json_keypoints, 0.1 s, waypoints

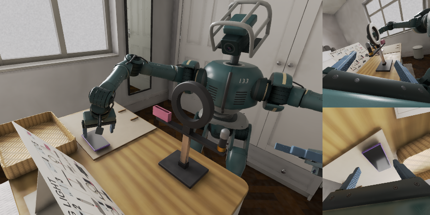R 524 -438 888, -20 -35 -92, 79 -60 6, 93. L 460 212 1004, 4 -100 9, -84 -8 -53, 110. Base. Camera 995 42 1334, -82 -35 -45, -42 91 4
{"right": {"points": [548.1, -396.2, 998.0, 479.1, -404.0, 884.9, 569.2, -472.5, 891.5]}, "left": {"points": [455.4, 330.9, 993.5, 405.4, 206.3, 969.5, 514.8, 216.7, 1038.8]}, "base": [0.0, 0.0, 0.000]}

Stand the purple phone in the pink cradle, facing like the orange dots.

{"right": {"points": [549.4, -387.4, 990.8, 477.1, -406.5, 881.1, 575.7, -462.2, 884.4]}, "left": {"points": [455.3, 330.9, 993.4, 405.5, 206.1, 969.3, 514.8, 216.8, 1039.0]}, "base": [0.3, 0.6, 0.001]}
